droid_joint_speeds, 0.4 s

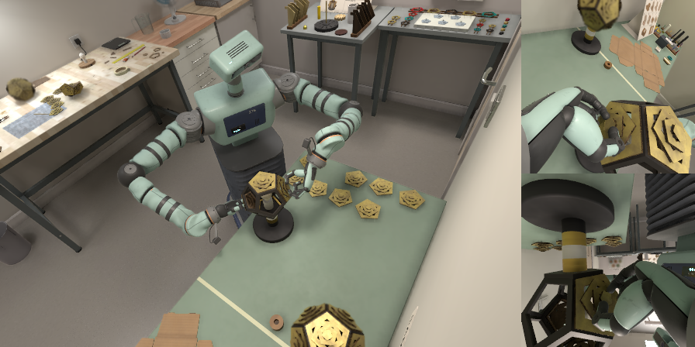R joints 85 80 -92 100 4 72 -96, 523 -149 147, 42 79 45, -64 61 -47, 9, tips 15 24 90, 15 53 90, 5 38 54. L joints 90 45 -47 84 122 -74 103, 586 -29 214, -40 -84 -37, -83 15 54, 8, tips 16 -25 90, 16 -52 90, 5 -38 54. Torso joints 148. Base. Camera 1139 -231 927, -67 16 -73, 39 91 -16

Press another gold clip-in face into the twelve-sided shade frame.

[-0.03, 0.05, 0.01, 0.11, 0.12, -0.15, -0.03, 1.00, 0.000, 0.000, 0.000, 0.000, 0.000, 0.000, 0.000, 0.000, 0.000, 0.01, -0.06, 0.02, -0.12, 0.11, -0.08, -0.14, 1.00, 0.000, 0.000, 0.000, 0.000, 0.000, 0.000, 0.000, 0.000, 0.000, 0.002, 0.000, 0.000, 0.000]
